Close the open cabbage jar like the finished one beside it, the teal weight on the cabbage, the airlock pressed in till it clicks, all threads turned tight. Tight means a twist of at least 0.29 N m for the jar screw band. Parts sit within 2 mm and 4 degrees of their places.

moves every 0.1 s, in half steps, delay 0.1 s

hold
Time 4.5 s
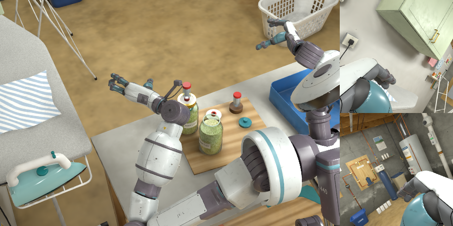C547 R597792633426545549545479587119t521486652i530630654m506630655e716844587 L460790568473531591593531518119t521513652i530370654m506370654e469851436

R500502500
hold
Re504496495 Le505498496
L500502500
R500500500e507492490 Le510496493
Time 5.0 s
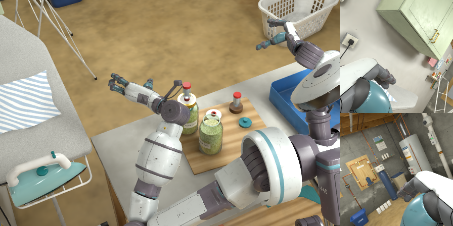C547 R597792633426546549545479587119t521486652i530630654m506630655e716844586 L460791568473531591593531518119t521513652i530370654m506370654e469851436

Re508492487 Le511496492
Re511486484 Le514492489
Re512486483 Le516492488
R500502500e511486482 Le516490488
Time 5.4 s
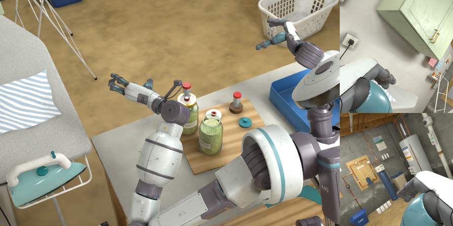C547 R597792633426545549545479587119t521486652i530630654m506630655e717842584 L460791568473531591593531518119t521513652i530370654m506370654e471850434

Re513484480 Le518490487
Re514482479 Le519490486
Re514478479 Le521488484
Re515478476 Le522486483
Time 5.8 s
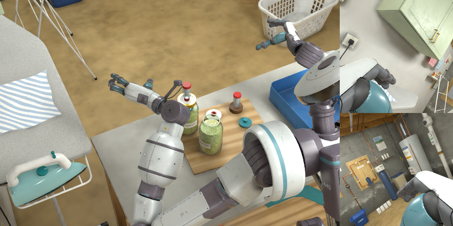C547 R597792633426545549545479587119t521486652i530630654m506630655e720838580 L460791568473531591593531518119t521513652i530370654m506370654e475848432

Re514476475 Le525484484
R500502500e515474474 Le527482482
R500504500e515472474 Le527482482
Re515472474 Le527482482
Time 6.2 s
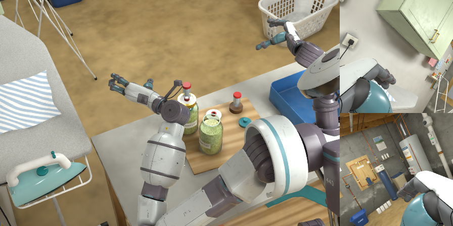C547 R597792633426545549545479587119t521486652i530630654m506630655e723833576 L460791568473531591593531518119t521513652i530370654m506370654e480845428

Re514472475 Le527482482
R500502500e514472475 Le528480484
Re514470475 Le528480484
Re512470473 Le528478484
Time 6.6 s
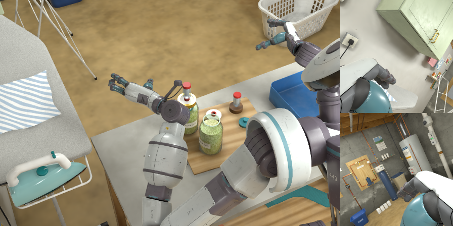C547 R597792633426545549545479587119t521486652i530630654m506630655e725828571 L460791568473531591593531517119t521513652i530370654m506370654e485841425

Re512468473 Le530478483
R500502500e511466474 Le529476486
Re511464474 Le529476486
Re511464474 L500502500e529474486
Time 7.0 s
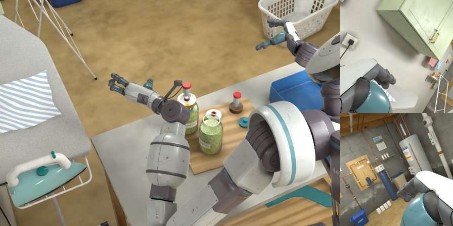C547 R597793633426545549545479587119t521486652i530630654m506630655e728821565 L460791568473531591593531517119t521513652i530370654m506370654e491836422

Re511462474 Le529474486
Re508462474 Le530474487
Re508460474 Le529472488
Re508458474 Le529470488
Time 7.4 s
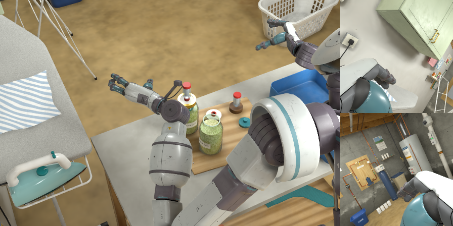C547 R597793633426545549544479587119t521486652i530630654m506630655e730814560 L460791568473531591593531517119t521513652i530370654m506370654e497831419

Re506456475 Le529470488
Re506456475 L500500500e529470488
Re505454476 Le527470490
Re505452476 Le526468491
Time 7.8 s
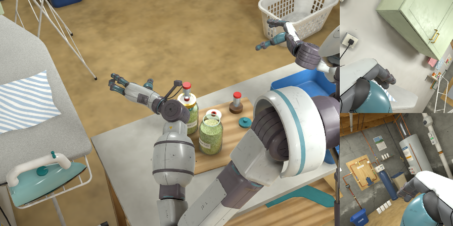C547 R597793633426545549545479587119t521486652i530630654m506630655e731805555 L461791568473531591593531517119t521513652i530370654m506370654e502826416

R500500500e502456479 L500502500e522472493
Re501464482 L500498500e519478496
Re501474484 Le515482496
R500496500e499478488 Le512486499
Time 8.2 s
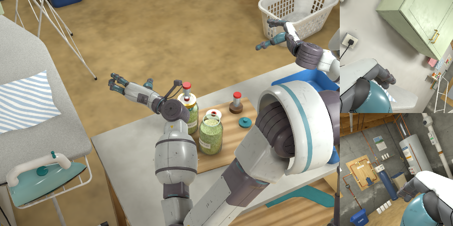C547 R597793633426545549545479587119t521486652i530630654m506630655e732797551 L460791568473531591593531517119t521513652i530370654m506370654e507820415

Re498480491 L500496500e509488498
R500496500 Le507490500
R500496500
L500496500
